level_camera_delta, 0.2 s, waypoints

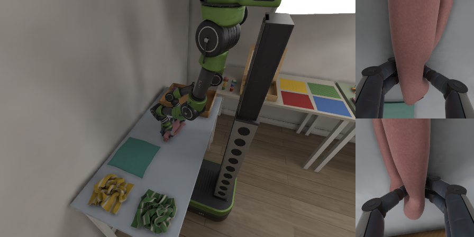R 11 938 1029, 3 100 -2, -85 3 53, 7, tips 0 -11 142, 12 13 145, -12 12 145. L -79 940 867, 0 100 0, 85 0 -53, 10, tips 0 13 144, 12 -14 145, -12 -15 145. Base. Camera 1760, 0 66 75, 100 0 0

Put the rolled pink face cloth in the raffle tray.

R501487501506498509494t500509496i500491497m500492497 L500485501505498508490t500489495i500510497m500510497 B500500500
